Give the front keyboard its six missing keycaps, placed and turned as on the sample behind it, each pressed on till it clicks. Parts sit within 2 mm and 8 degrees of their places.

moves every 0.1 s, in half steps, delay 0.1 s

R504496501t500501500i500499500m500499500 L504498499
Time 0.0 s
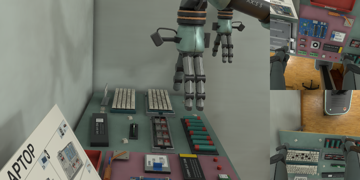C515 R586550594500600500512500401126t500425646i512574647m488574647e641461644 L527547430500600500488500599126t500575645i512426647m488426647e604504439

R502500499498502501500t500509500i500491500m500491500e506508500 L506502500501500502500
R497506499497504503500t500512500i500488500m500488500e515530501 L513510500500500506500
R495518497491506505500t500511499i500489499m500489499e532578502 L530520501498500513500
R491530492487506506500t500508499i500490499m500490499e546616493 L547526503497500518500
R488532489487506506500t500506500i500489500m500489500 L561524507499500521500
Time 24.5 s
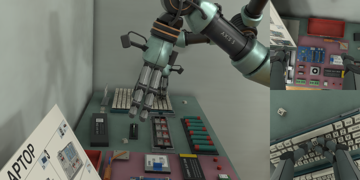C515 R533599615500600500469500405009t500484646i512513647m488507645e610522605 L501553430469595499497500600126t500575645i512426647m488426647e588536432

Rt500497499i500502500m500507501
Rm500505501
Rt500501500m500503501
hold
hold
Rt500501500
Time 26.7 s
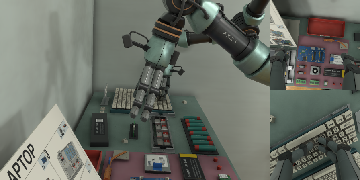C515 R532600613494599490458489410011t500487642i512516647m488515646e610520606 L502552429469595499497500600126t500575645i512426647m488426647e588536432

Rt500492505
R499522492t500491506
R499504492t500490506
R500486494t500490506
R507478502496496501500t500492504
R518474511501486502500
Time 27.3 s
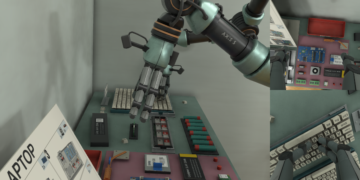C515 R532598611495599489457488410017t500481647i512516647m488515646e611520607 L501553429469595499497500600126t500575645i512426647m488426647e588536432

R544478524505468503500t500503498
R566484539509452501500t500506497
R580490550513442500500t500505497
R580496552513438500500
R576504551512438498500
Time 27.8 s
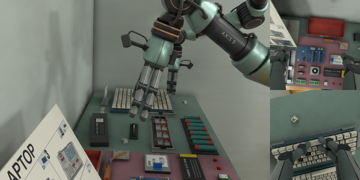C515 R544594620497600494489493401017t500482646i512516647m488515646e620506618 L501552430469595499497500600126t500575645i512426647m488426647e588536432

R567510543509446497500
R547516529508464497500
R523520511504484499500
R509514503
R504504499500498500500
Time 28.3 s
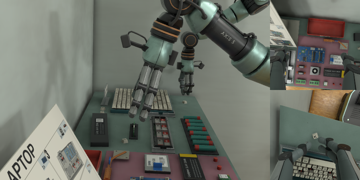C515 R558598630500600500529501404016t500483646i512516647m488515646e625495624 L501553430469595499497500600126t500575645i512426647m488426647e588536432

hold
hold
R502504499
R502514499
R501530497
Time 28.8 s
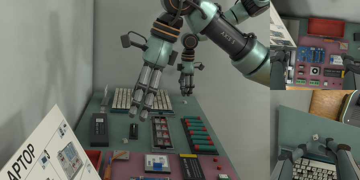C515 R559600630500600500530501405016t500483646i512516647m488515646e625498623 L501553430469595499497500600126t500575645i512426647m488426647e588536432

R501538496
R501534496
R501522497499500498500
R502510499
hold
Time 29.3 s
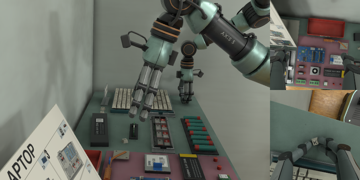C515 R558607630500600500530500405016t500483646i512516647m488515646e625508617 L501553430469595499497500600126t500575645i512426647m488426647e588536432

hold
Rt500505500i500495500m500495500
hold
R503500497t500505500i500495500m500495500
Rt500506500i500495500m500495500
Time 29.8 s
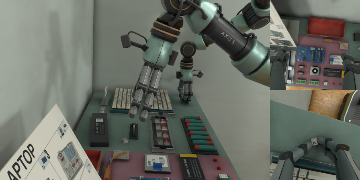C515 R558608630500600500530500405011t500485646i512513647m488512647e625508617 L501553430469595499497500600126t500575645i512426647m488426647e588536432

Rt500502499i500499500m500495500
Rm500495500
Rt500505499i500497499m500499500
Rt500509497i500494498m500498498
R505494496
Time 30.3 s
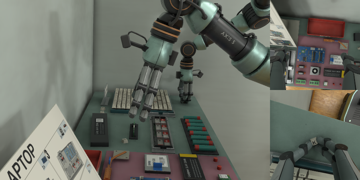C515 R558608630500600500530500405006t500485646i512511647m488506647e625508617 L501553430469595499497500600126t500575645i512426647m488426647e588536432

R505480496i500494498
R499460498501512502500i500493497
R493442498501532502500t500505498
R486444496500556500500
R481460494500576500500
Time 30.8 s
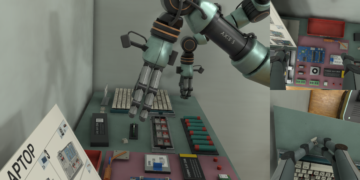C515 R558600630500600501519501402003t500488645i512511647m488505645e625499622 L501553430469595499497500600126t500575645i512426647m488426647e588536432

R477476495500588500500
R477486495500592500500
R477490495500594500500
R479492494500594500500
R480494496501592502500
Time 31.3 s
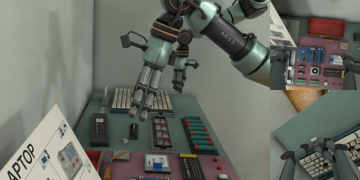C515 R551594629501600500436500423003t500488645i512511647m488505645e621500622 L501553430469595499497500600126t500575645i512426647m488426647e588536432

R477496495501594502500
R475498495501594502500
R477498495500592500500
R477498495500594500500
R480498496500592500500
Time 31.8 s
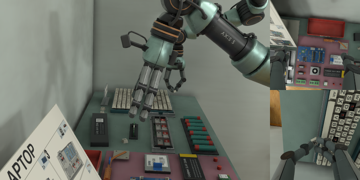C515 R545594628500600500400500491003t500488645i512511647m488505645e618506619 L501553430469595499497500600126t500575645i512426647m488426647e588536432

R479498494501594502500
R479496494503592501500
R477496495500596500500
R477496495500592500500
R477498495501594502500
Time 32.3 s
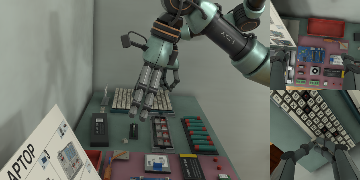C515 R538594627500600500435500576003t500488645i512511647m488505645e613513614 L501553430469595499497500600126t500575645i512426647m488426647e588536432

R477498495501592502500
R480498496500590500500
R480496496500588500500
R484498495500570500500t500504499i500491497
R488498496501550502500
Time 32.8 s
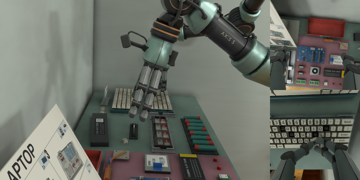C515 R531594626500600500512500599003t500488645i512511647m488505645e607516610 L501553430469595499497500600126t500575645i512426647m488426647e588536432

R495498497503528501500
hold
R502496499500502500500
hold
hold
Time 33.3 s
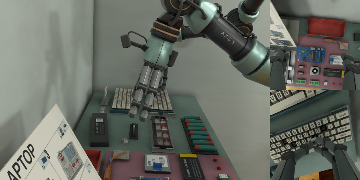C515 R530594626499600501530500595003t500487646i512510647m488505645e606517609 L501553430469595499497500600126t500575645i512426647m488426647e588536432

R501502497
R502508499
R502514499499500498500
R503518501
R504518501
